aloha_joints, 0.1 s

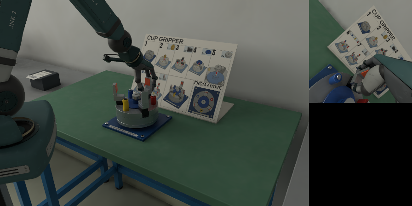R joints -32 16 126 0 -10, 472 267 113, 8 -7 -99, 77 64 2, 29, tips 15 22 124, 24 66 125, 6 67 124. Torso joints 627. Base. Camera 282 -649 505, 21 88 -43, 97 -24 -3
[-0.557, 0.280, 2.203, -0.008, -0.179, 0.31, 0.015, 0.022, 0.124, 0.024, 0.066, 0.125, 0.006, 0.067, 0.124, 0.627, 0.000, 0.000, 0.000]

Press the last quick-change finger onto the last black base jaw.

[-0.558, 0.311, 2.200, -0.029, -0.178, 0.15, 0.020, 0.059, 0.110, 0.021, 0.048, 0.119, 0.005, 0.053, 0.119, 0.626, 0.000, 0.000, 0.000]
